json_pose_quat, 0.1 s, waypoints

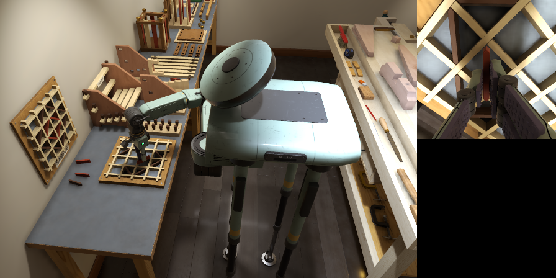R 562 -160 67, 0 0 -100, 71 -71 0, 7. Base. Camera 129 834 1133, 9 -73 -68, -99 -11 -1
{"arm": {"position": [0.562, -0.160, 0.067], "rotation": [0.000, -0.924, -0.381, -0.001], "gripper": 0.007}, "base": [0.000, 0.000, 0.000]}

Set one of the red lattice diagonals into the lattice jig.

{"arm": {"position": [0.562, -0.160, 0.056], "rotation": [0.000, -0.924, -0.383, 0.000], "gripper": 0.000}, "base": [0.001, -0.001, 0.000]}
